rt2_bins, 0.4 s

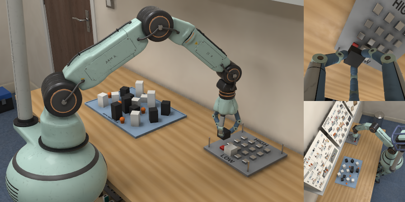R 560 -190 98, 0 1 -100, -4 -100 -1, 36, tips 0 -24 145, 23 13 145, -24 13 145. Base. Camera -468 -1102 897, 54 72 -44, 79 -61 -3

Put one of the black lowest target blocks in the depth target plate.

0 128 127 101 124 128 128 217 128 128 128 128 128 128 128 128 128 128 128 128
